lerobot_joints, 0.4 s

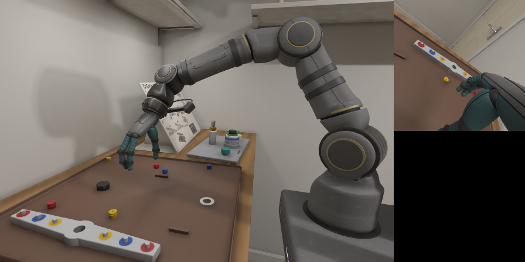R joints 32 26 36 92 24 54 -80, 514 74 92, 0 0 -100, 39 92 -1, 68, tips 12 -1 104, 20 79 106, 6 80 106. Torso joints 476. Base. Camera 260 514 283, 26 -94 -23, -96 -27 3
{"j1.pos": 32.1, "j2.pos": 25.9, "j3.pos": 35.8, "j4.pos": 92.1, "j5.pos": 23.6, "j6.pos": 54.2, "j7.pos": -80.1, "grip.pos": 84, "thumb_x.pos": 12.5, "thumb_y.pos": -1.0, "thumb_z.pos": 104.2, "index_x.pos": 20.2, "index_y.pos": 79.4, "index_z.pos": 105.6, "middle_x.pos": 5.7, "middle_y.pos": 79.9, "middle_z.pos": 105.7, "t1.pos": 475.7, "forward.pos": 0.0, "left.pos": 0.0, "turn_left.pos": 0.0}

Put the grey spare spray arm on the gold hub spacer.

{"j1.pos": 14.8, "j2.pos": 39.6, "j3.pos": 36.5, "j4.pos": 75.9, "j5.pos": 14.6, "j6.pos": 57.7, "j7.pos": -76.7, "grip.pos": 85, "thumb_x.pos": 12.6, "thumb_y.pos": -0.8, "thumb_z.pos": 105.0, "index_x.pos": 20.2, "index_y.pos": 79.6, "index_z.pos": 105.5, "middle_x.pos": 5.7, "middle_y.pos": 80.1, "middle_z.pos": 105.7, "t1.pos": 475.7, "forward.pos": -0.1, "left.pos": 0.1, "turn_left.pos": 0.0}
